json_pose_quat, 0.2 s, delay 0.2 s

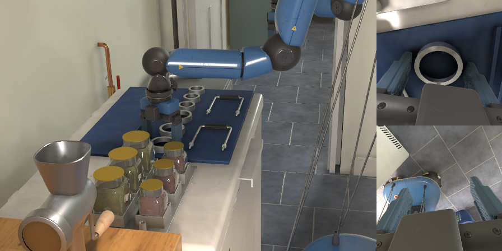R 507 -352 85, 0 0 -100, 0 -100 0, 94. L 388 477 28, 0 0 -100, 100 9 0, 84. Base. Camera -558 1522 677, 58 -71 -40, -79 -62 -5
{"right": {"position": [0.507, -0.352, 0.085], "rotation": [0.000, 1.000, 0.000, 0.000], "gripper": 0.094}, "left": {"position": [0.388, 0.477, 0.028], "rotation": [0.001, -0.676, -0.737, 0.000], "gripper": 0.084}, "base": [0.000, 0.000, 0.000]}

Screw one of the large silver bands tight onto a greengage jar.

{"right": {"position": [0.506, -0.352, 0.085]}, "left": {"position": [0.388, 0.477, 0.026], "rotation": [0.001, -0.676, -0.737, -0.003], "gripper": 0.062}}
